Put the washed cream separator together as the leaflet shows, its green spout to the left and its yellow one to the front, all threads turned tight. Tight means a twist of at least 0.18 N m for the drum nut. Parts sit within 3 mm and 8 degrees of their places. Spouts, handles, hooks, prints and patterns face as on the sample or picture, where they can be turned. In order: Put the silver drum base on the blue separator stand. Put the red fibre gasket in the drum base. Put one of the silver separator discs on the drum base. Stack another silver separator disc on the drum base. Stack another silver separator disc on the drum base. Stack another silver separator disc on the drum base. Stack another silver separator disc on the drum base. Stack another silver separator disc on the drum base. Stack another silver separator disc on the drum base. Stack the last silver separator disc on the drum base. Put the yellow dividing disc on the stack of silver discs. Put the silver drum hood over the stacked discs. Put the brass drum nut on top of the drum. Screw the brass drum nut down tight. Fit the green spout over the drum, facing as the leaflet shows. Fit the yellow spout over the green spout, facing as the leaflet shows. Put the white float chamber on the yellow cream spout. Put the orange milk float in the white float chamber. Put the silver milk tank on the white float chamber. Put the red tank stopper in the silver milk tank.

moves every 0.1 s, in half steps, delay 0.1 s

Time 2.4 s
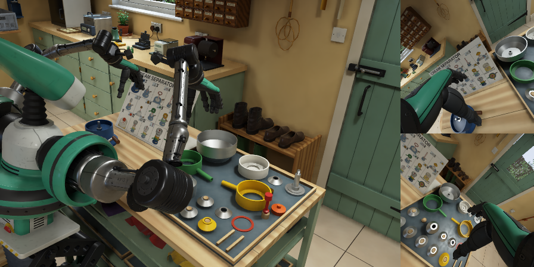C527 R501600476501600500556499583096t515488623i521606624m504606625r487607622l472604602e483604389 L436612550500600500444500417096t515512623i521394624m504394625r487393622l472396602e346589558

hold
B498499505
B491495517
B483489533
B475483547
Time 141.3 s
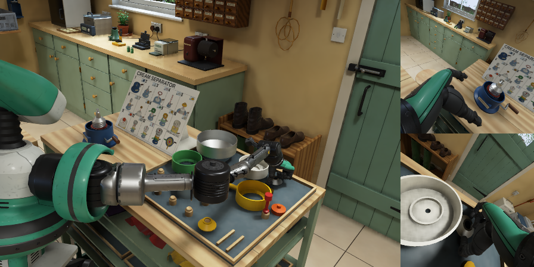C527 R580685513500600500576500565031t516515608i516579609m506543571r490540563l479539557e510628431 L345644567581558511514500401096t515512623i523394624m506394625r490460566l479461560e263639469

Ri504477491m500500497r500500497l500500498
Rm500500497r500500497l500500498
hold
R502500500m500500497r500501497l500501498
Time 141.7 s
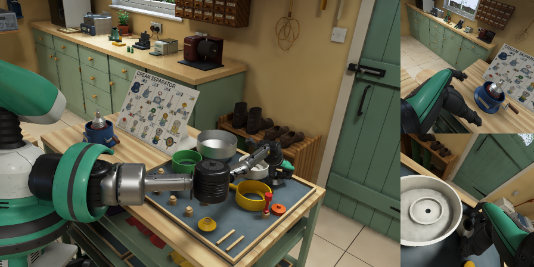C527 R580685513500600500576500565031t516516609i515579609m506544567r490540559l479540554e510628431 L345644567581558511514500401096t515512623i523394624m506394625r490460566l479461560e263639469

R502490500
R500478500t501523492m500500497
R498462500m500501498r499501499l500501499e502484496
R496448500500498500500
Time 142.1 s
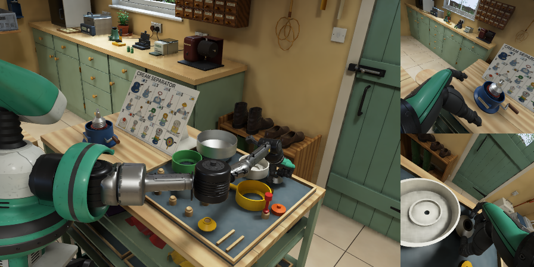C527 R580683513500600500576500565031t516516609i516579609m506544564r490541557l479540552e511628430 L345644567581558511514500401096t515512623i523394624m506394625r490460566l479461560e263639469

R490426504500496500500
R480414507500492500500r500502499l500501499
R466410513500492500500
R451418519500492500500
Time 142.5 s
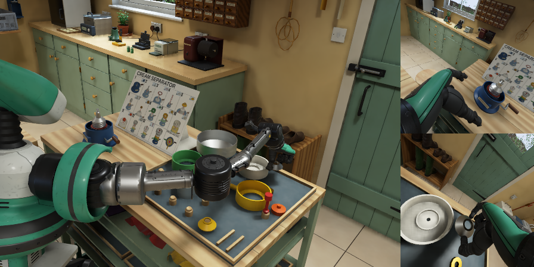C527 R576664515500600500573500568031t516516609i515580609m506544563r490543556l478542551e511623428 L345644567581558511514500401096t515512623i523394624m506394625r490460566l479461560e263639469

R435432524500490500500
R425446528498490500500
R417460529498490502500
R411472533500488502500
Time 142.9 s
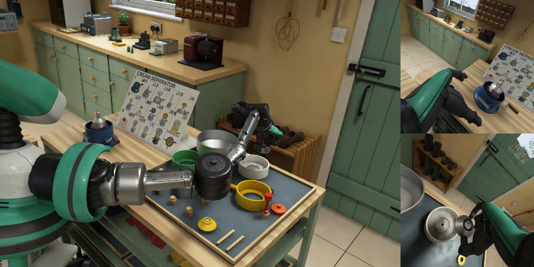C527 R560652521500600500568500573031t516516609i515580609m506544563r490543556l478542551e511622427 L345644567581558511514500401096t515512623i523394624m506394625r490460566l479461560e263639469

R409484533500488500500
R409490533500488500500
R407492535500488502500
R407494535500486502500e500490514
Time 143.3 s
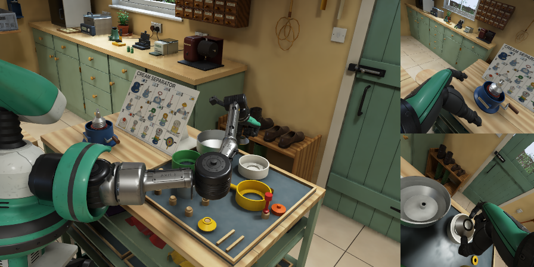C527 R543649528501600500562499578031t516516609i515580609m506544563r490543556l478542551e511622427 L345644567581558511514500401096t515512623i523394624m506394625r490460566l479461560e263639469

R409494535500486502500e499488518
R409492533500486500500e495490524
R407496533498486500500e495496530
R407492535500486502500e495488532
